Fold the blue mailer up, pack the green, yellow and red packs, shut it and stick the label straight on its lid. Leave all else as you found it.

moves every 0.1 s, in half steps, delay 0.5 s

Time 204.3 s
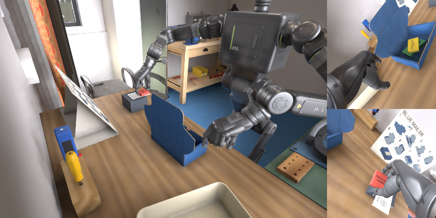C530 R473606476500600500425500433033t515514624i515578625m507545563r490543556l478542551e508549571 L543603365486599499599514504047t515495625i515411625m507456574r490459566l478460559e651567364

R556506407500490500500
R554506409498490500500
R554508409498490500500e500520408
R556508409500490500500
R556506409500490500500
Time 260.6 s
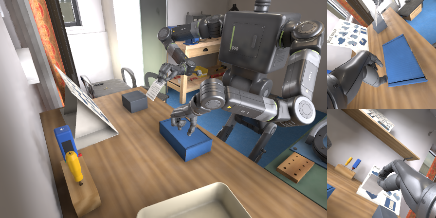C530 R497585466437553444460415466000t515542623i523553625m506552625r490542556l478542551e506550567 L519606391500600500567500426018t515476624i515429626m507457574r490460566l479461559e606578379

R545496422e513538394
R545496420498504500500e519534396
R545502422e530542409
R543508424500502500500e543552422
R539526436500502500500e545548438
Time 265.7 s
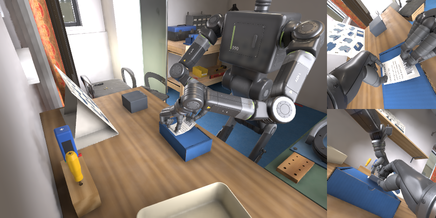C530 R529614420433552447455415473000t515541623i523552624m506552624r490543556l478542551e524591511 L509617410499600501567501426017t515476624i515431625m507457574r490460566l479461559e598583389

Lt499514503i498485503m500500502r500500502
Lt499512503i498487503l500500501
Lt499511503i498488503
Lt499510502i498488502
Rt501505498i499496498m500498499 Lt499509501
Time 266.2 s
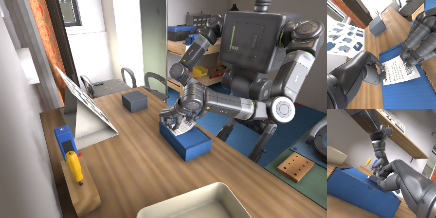C530 R529614420433552447455415473000t515541623i523552624m506552624r490543556l478542551e524591511 L508618410499600501567501426000t516463621i517442623m507457571r490460563l479461557e598584389

Rt501500500i500499500m500499500 Li499490501
Rt500499500i500501500m500501500
Rt500499500i500502500m500502500
Rt500498500i500503500m500503500
R498498500t500497500i500503500m500503500 Lt500504501
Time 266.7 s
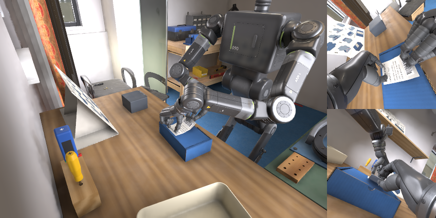C530 R529614420433552447455415473000t515541623i523552624m506552624r490543556l478542551e524591511 L509617410499600500567501426014t515474624i515433625m507457574r490460566l479461560e598583389

Rt501489500i500509500m500510500r500498503l500499501
Rt501483501i500512501m500513501r500497504l501498505
Rt501483501i500511501r500498507l500499504 Lt500503500
Rt501488500m500506500 Li499494501
Rt501492500r500500504l500500502 Lt499502500
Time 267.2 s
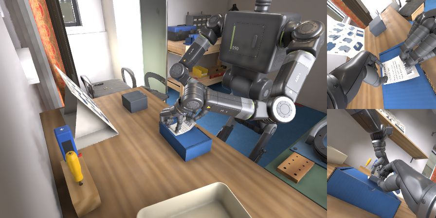C530 R529614420433552447455415473000t514539623i523554624m506554625r490543556l478542551e524591511 L509617410499600500567501426019t515477625i515431625m507457574r490460566l479461560e598583389

R502502502500500500500
R502500500r500500502 Lt499501500i498495501
R500498500l500500502
R498496498 Lt499500500
R496494498t501495501 Lt500499500i499495501
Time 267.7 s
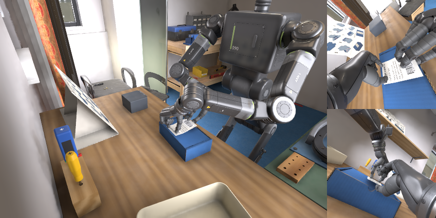C530 R529614420433552447455415473030t515523624i523568625m506568625r490540563l478540555e523591511 L509617410499600500567501426020t515478625i515429626m507457574r490460566l479461560e598583389

R496494498t501497501l501500501 Li499496501
Rt501499501 Lt500498500
Rt501501500 Li500497500
Rt501503500l500499501
Rt501504500 Lt501498500
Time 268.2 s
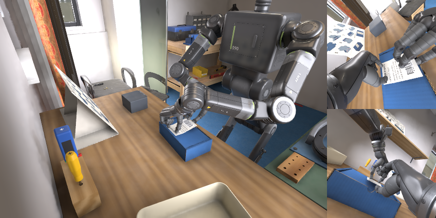C530 R529613420433552447455415473033t515521624i523568625m506569625r490540566l478540558e523591511 L509617410499600501567501426020t514478625i514430626m507457574r490460566l479461560e598583389

Rt501504500
Rt501503500 Li500498501
R498500498t500503500 Lt500498500i500499501
hold
Rt499502500 Lt500498500i500499500
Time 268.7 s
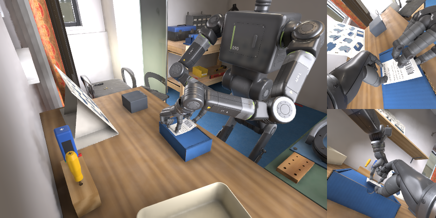C530 R528612420433552447455415473035t515519624i523568625m506569625r490540566l479539559e523590511 L509617410499600501567501426019t515477625i515429626m507457574r490460566l479461560e598583389

Li500499500
hold
R502500502 Li499500500
R513500509 Li500501500
R528500518
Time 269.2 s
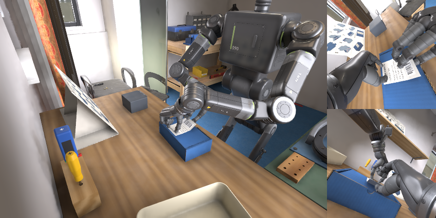C530 R528612419433552447455415473030t516524625i523568625m506569625r490540566l478539560e523590511 L509617410499600501567501426017t515476625i515430626m507457574r490460566l479461560e598583389

R539496529e522524520 Lt500498499i500501500
R541488536e534534539 Li500502500
R542478548e537536555
R539470553e535530559
R523478536e523518538 Lt500501500
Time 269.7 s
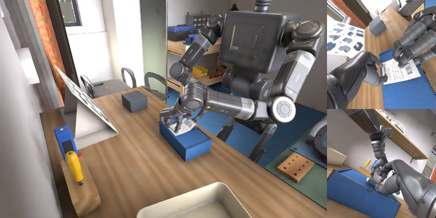C530 R529613420433552447455415473029t515525624i523568625m506569625r490540566l478539560e523591511 L509617410499600500567501426017t515475625i515429626m507457574r490460566l479461560e598583389

Li500501500
hold
hold
Lt500501501
hold
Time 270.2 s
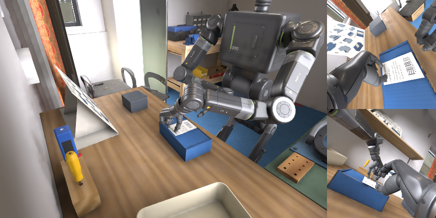C530 R540609431433552447455415473029t515525624i523568625m506569625r490540566l478539560e531599522 L509617410499600501567502426015t515474624i515431625m507457574r490460566l479461560e598584389

R502500500 Lt500502501
Li500502500
hold
hold
R488488525 L506500497t499503500
R477480552 L508488497
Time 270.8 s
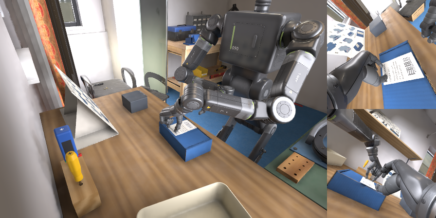C530 R541607432433552447455415473029t515525624i523568625m506569625r490540566l478539560e532599524 L509617410499600501567501426015t515474624i515431625m507457574r490460566l479461560e598584389

R472476567 L521488508
R472474569e485482578 L532496519t500499500i501500500
R474474567e489480579 L530512517i500499500
R474474567e482472572 L515518509
R472474565e476464566 L508500503
R471478559e479462562 L514486505
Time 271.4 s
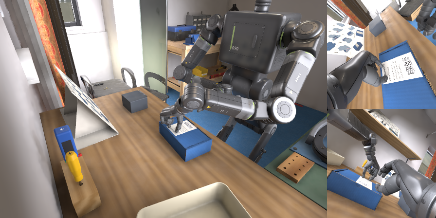C530 R539606437433552447455415473029t515525624i523568625m506569625r490540566l478539560e530598529 L509617410500600500567500426017t515476625i515432625m507457574r490460566l479461560e599583389

R481486536e487474539 L521488510
R495494512 L525500514
L521516510
L512518503
L508498503
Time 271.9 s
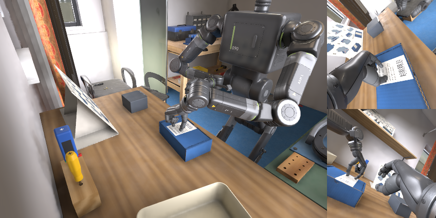C530 R533600453433552447455415473029t515525624i523568625m506569625r490540566l478539560e525591548 L514617413499600500568501426016t514476624i515432625m507457574r490460566l479461560e603586388

L515486507
R500498500 L521486510
L525498514
L521514510
L512520505
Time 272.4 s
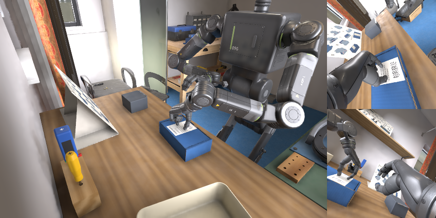C530 R529597460433552447455415473029t515525624i523568625m506569625r490540566l478539560e523588553 L519618415499600500568501426016t514475624i515431625m507457574r490460566l479461560e607588388

L506500503
L512484505
L519486510
L525500514
L521516510
